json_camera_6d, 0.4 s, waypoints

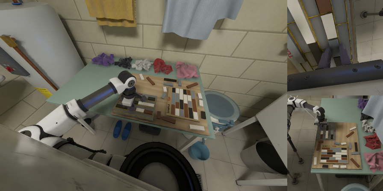R -75 75 600, 0 66 75, -23 73 -64, 22. Base. Camera 1320, 0 -66 -76
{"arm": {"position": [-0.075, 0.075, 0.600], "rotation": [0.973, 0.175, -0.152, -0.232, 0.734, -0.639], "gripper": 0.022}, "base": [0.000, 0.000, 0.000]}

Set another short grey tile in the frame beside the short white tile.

{"arm": {"position": [-0.075, 0.076, 0.601], "rotation": [0.971, 0.180, -0.157, -0.239, 0.732, -0.638], "gripper": 0.032}, "base": [0.000, 0.000, 0.000]}
